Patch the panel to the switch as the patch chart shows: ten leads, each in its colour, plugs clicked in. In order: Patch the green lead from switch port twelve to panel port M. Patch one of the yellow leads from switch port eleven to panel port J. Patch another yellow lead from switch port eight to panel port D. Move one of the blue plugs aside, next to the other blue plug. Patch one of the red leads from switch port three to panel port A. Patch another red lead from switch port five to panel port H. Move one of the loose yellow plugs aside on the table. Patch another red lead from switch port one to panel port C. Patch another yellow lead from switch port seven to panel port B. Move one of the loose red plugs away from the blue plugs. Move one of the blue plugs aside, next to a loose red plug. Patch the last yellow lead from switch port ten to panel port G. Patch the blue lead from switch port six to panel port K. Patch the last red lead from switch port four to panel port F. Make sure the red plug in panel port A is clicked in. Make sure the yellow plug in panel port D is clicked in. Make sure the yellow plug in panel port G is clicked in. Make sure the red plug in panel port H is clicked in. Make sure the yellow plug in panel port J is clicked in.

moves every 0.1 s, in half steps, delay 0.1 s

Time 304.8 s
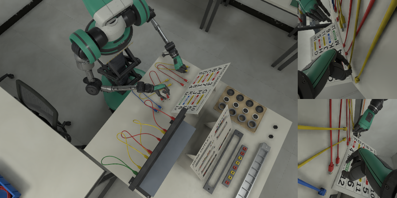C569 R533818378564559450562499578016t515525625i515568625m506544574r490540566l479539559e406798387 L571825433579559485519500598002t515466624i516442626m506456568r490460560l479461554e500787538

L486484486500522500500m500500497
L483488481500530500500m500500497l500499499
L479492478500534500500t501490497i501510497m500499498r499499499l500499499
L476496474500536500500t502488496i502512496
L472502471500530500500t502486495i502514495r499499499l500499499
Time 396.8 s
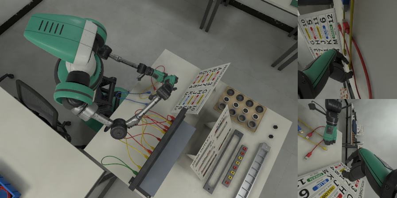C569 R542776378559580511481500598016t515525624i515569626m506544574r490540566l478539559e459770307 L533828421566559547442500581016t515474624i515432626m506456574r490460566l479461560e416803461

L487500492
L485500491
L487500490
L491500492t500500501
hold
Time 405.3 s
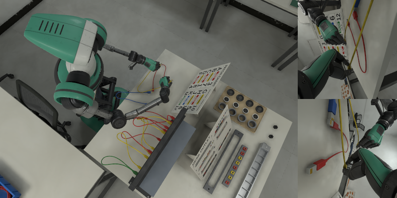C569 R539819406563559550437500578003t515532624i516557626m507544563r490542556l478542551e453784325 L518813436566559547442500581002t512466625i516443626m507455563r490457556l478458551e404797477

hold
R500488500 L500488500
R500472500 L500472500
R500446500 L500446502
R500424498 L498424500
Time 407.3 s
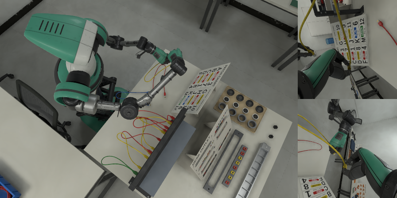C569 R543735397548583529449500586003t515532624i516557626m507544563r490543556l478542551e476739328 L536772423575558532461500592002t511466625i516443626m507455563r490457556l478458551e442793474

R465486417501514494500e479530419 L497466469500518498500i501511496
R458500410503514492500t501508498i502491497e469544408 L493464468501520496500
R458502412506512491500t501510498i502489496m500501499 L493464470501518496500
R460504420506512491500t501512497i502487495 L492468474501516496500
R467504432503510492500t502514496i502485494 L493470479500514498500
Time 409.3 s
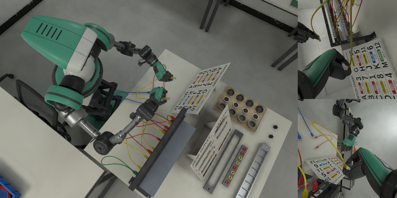C569 R520733335564576510484500599004t516532624i516557626m507545562r490543556l478542551e445750284 L534760378584555498503500600002t511466625i516443626m507455563r490457556l478458551e463788457

B497490445
B498493461
B499497480
hold
hold
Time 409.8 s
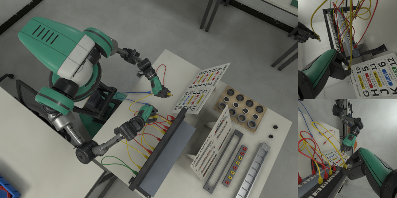C569 R509732315565576502498500600004t516532624i516557626m507545562r490543556l478542551e425751274 L529760356583555486517500599002t511466625i516443626m507455563r490457556l478458551e471788441

hold
hold
hold
hold
hold
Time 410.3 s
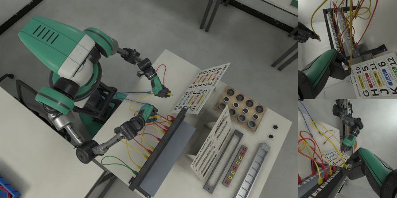C569 R509732315565576501498500600004t516532624i516557626m507545562r490543556l478542551e425751274 L529760356583555486517500599002t511466625i516443626m507455563r490457556l478458551e471788441

hold
R491498492500502498500 L497496495500502500500
R481498483500504498500 L492494489500506498500
R461498463499508494500 L484488477500510498500
R446498448499510492500 L477484466498514498500
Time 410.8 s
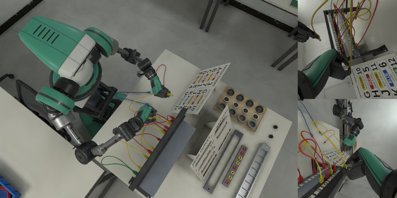C569 R507732313566576500500500600004t516532624i516557626m507545562r490543556l478542551e423751273 L528759355582554484519500598002t511466625i516443626m507455563r490457556l478458551e471788441

R430500432500514490500 L471482455498518498500
R424502421500518488500t501509498i502489496 L468484446501522496500t503488497
R423506414498522488500t501511497i502488495 L467488444500522498500
R427512415498524489500t501512497i503486495 L467492442500524500500
R437518417497526491500t501515495i502485494 L469496442500524502500e508496463
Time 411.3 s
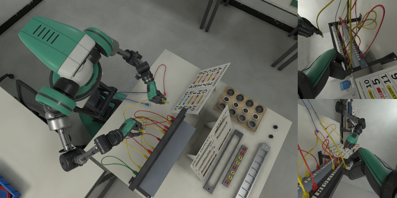C569 R490733295572568489514500599004t515532624i516556625m507545562r490543556l478542551e402757264 L521756342580553470535500594002t512466625i516443626m507455563r490457556l478458551e475786435

R447526418497528491500t502517494i503484493 L469498442502524502500
R460536422497530491500i503483493 L469498442501522504500
R470546426497532493500 L469498444503522507500
R481560432497534493500i502482493 L468498446503522507500
R490570436495536493500 L468500448503522505500
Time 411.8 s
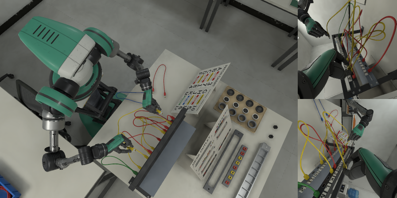C569 R479741275572562470539500592003t516533624i518556626m507545562r490543556l478542551e377763263 L512755327570556456553500585002t512466625i516443626m507455563r490457556l478458551e478784426

R501582447492532487500 L473500455501520504500
R505590458489524482500 L480500464501516504500
R509594473486514475500 L487498480502510502500
R509590483482506473500 L493500491
R510584491481502470500 L496500497500502500500
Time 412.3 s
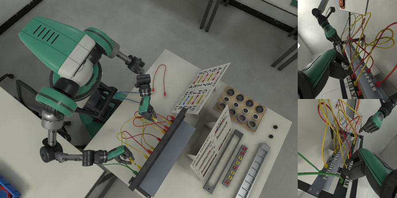C569 R479762263573548451556499583003t516533624i516556626m507545562r490543556l478542551e364778275 L507756318563559449563500577002t512466625i516443626m507455563r490457556l478458551e480781419

R513580496480500472500
R517566505486500477500t501511497i502487495
R520550511490500484500t500507499i501491497
R523530518497500495500t500508498i502490496
R525516520503500505500t500508498i501491497e524510504
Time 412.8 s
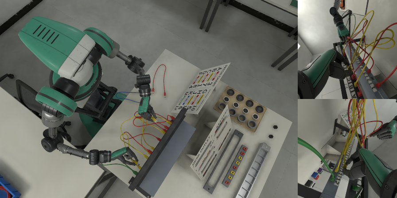C569 R483777264580527446556499583004t515532624i516556626m507545562r490543556l478542551e357789291 L506756318562559448564500577002t512466625i516443626m507455563r490457556l478458551e479781419

R522506514512500516500t501509498i502490497e535502485
R517506507518500525500t501508498i502491497e539494472
R512508500521500530500t501509498i502489497e541486460
R511506496521500530500i501490497e541482460
R507506495516500523500
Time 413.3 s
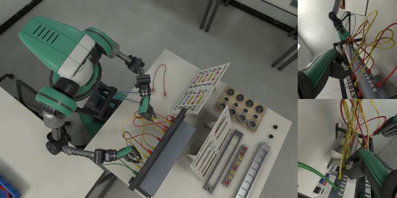C569 R488781266573546450557499582004t515532624i517556626m507545562r490543556l478542551e365789287 L506756318562559449564500577002t512466625i516443626m507455563r490457556l478458551e479781419

R505500497512500516500t501511497i502489496
Rt501510498i502490497
R500498500
hold
Ri501488496
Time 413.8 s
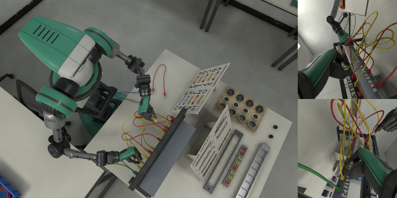C569 R488782265568557454557499582004t515532625i517556626m507545562r490543556l478542551e370787282 L506756318562559448564500577002t512466625i516443626m507455563r490457556l478458551e479781419

hold
hold
Rt501511497
hold
L498498498
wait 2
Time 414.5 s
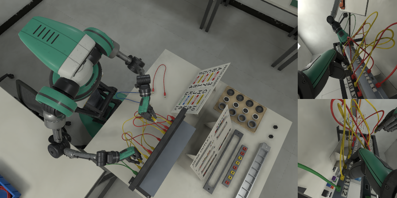C569 R488782266568556454557499582004t515532625i516556626m507545562r490543556l478542551e370787282 L506756318562559448564500577002t512466625i516443626m507455563r490457556l478458551e479781419

hold
R502500500500498502500
R504498501501496504500
R506498499501496506500
R509498497503494509500
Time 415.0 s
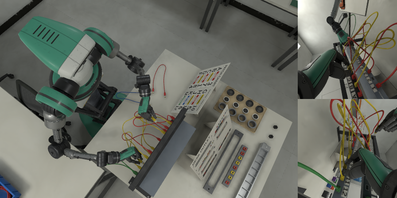C569 R489782266568558455556499583004t515532625i516556626m507545562r490543556l478542551e370786281 L506755317562559448564500577002t512466625i516443626m507455563r490457556l478458551e480781418

R509498495
R509498493501496504500
R509500495
R509498493500500502500
R507498495
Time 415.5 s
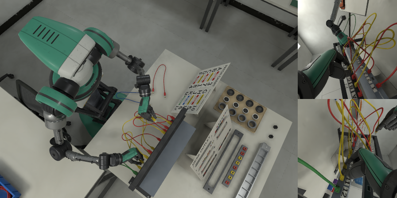C569 R491782264567561458553501585004t516532625i516556626m507545562r490543556l478542551e374784279 L506755317562559448564500577002t512466625i516443626m507455563r490457556l478458551e480781418

R507500497t500513496i502487495
Rt500515496i502485495
Rt500517495i503483494
Rt501519494i504481493
R505500497t501521493i504479491
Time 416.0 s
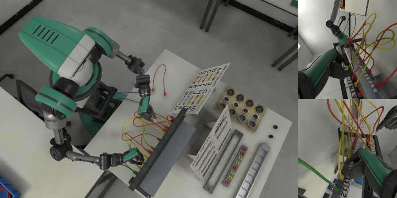C569 R491782264566561457553501585003t516532625i516555626m507545562r490543556l478542551e375784278 L506755318562559448564500577002t512466625i516443626m507455563r490457556l478458551e480781419

Ri501478490
Rt499522492i496479491
hold
hold
hold
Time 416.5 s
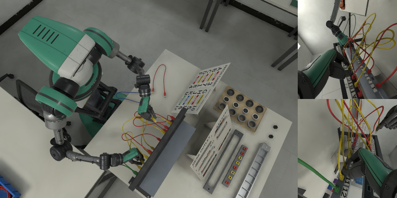C569 R492782264566562458553501585003t516533625i516556627m507545562r490543556l478542551e375784278 L506755318562559448564500577002t512466625i516443626m507455563r490457556l478458551e480781419

hold
R507500493t501525491i505474488m500500501
R512500490t503535484i508464480l501500501
R514500486t503537482i508462478
R515500484i508462478
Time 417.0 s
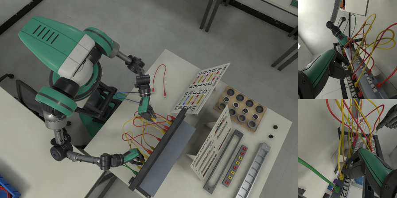C569 R492782263566562458553501585002t516533625i516555626m507545563r490543556l478542551e376784278 L506755318562559448564500577002t512466625i516443626m507455563r490457556l478458551e480781419

R517502481t503537482
R520502477
R520504477
R520504475
hold
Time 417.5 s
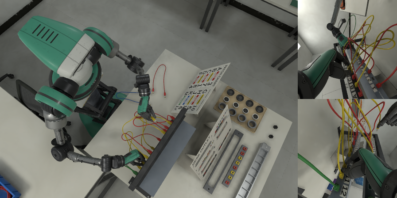C569 R494781262567562458553501585001t518534624i516556627m507545563r490543556l478542551e378783277 L505755318563558448564500577002t512466625i516443626m507455563r490457556l478458551e479781419

hold
hold
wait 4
R512504486
R507502493l500500499
R505502497t500527488i505471485m500499502r500499502l500499501
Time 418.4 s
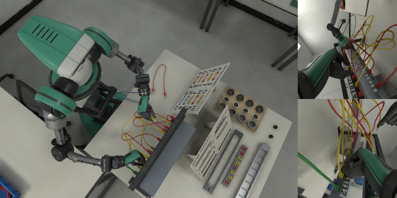C569 R494781262567562458552501585001t518535624i516556627m507545563r490543556l478542551e378783277 L505755318563558448564500577002t512466625i516443626m507455563r490457556l478458551e480781419

R502500498t498509496i501492495m500499506r500499503l500500503
R502500498t497496500i499507499m500498508r500498508l501498508
Rt497495500i499509499m500499508r500498508l501498507
Rt497494501i499509500r500498507
R502498500t497494501i499505500r500499505
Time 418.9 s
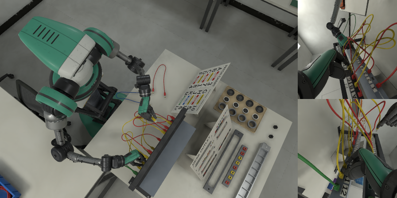C569 R494781262566562457553501585005t517532624i516561625m507543571r490541563l479540558e377783277 L506755317562559448564500577002t512466625i516443626m507455563r490457556l478458551e480781418

R497498504t496494501i499501500m499500501
R491498507i500499500r499500502
R480496511497500495500 L500500500
R475492516493500491500
R475490516487500482500
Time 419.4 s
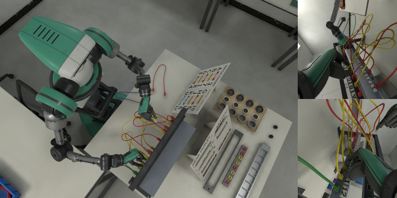C569 R492781263567561457553501585012t513527624i515565625m506543574r490540568l479539559e375783278 L506756317562559448564500577002t512466625i516443626m507455563r490457556l478458551e480781419

R480488513482500475500t501500500r500500499 L498498498
R482490509481500470500t502502500e457526541 L494498487498500500500e503496496
R483488503481500470500r501500498e461524542 L488498472498498498500e511486496
R477486490484500477500t501502500e465512531 L480496452498496498500e515478482
R471480481490500488500 L473494433498494498500e521466473
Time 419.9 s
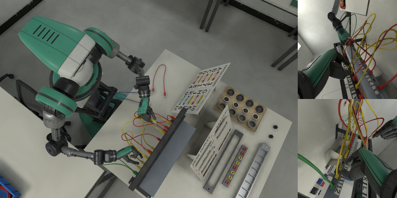C569 R487778266577539450553502585012t514528625i515565625m506543574r490540567l479539559e364788286 L505755315563558448563500577002t512466625i516443626m507455563r490457556l478458551e480780418

R469464477502500502500 L467496416496494497500t502487496i502513496e528452464
R473444479510500514500t500497500i499503500 L469500408498494500500t502485495i503515495e531442461
R482426489518500525500 L474510411497494506500t502483494i503517494e525444458
R485414495521500530500i500503500 L485514420494494509500t503482494i503519493e509462457
R482410497521500530500 L502520438490494511500t504481493i503521491
